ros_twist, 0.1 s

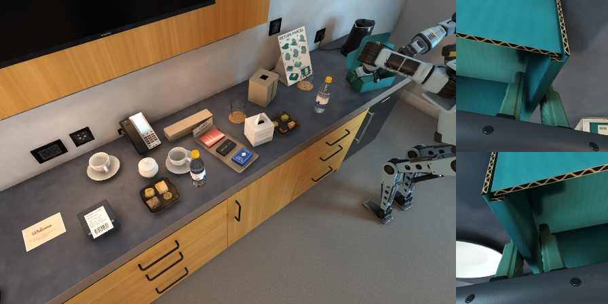R 533 -95 44, 44 -10 -89, 19 98 -2, 20. L 567 127 45, 46 -4 -89, 18 98 5, 20. Base. Camera -323 1529 1082, 56 -32 -76, -49 -87 0

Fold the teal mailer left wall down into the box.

right_twist: {linear: {x: -0.026, y: 0.007, z: 0.127}, angular: {x: -0.01, y: 0.55, z: 0.01}}
right_gripper: {position: 0.020}
left_twist: {linear: {x: -0.036, y: 0.007, z: 0.128}, angular: {x: 0.05, y: 0.55, z: 0.13}}
left_gripper: {position: 0.020}
cmd_vel: {linear: {x: 0.000, y: 0.000}, angular: {z: 0.00}}
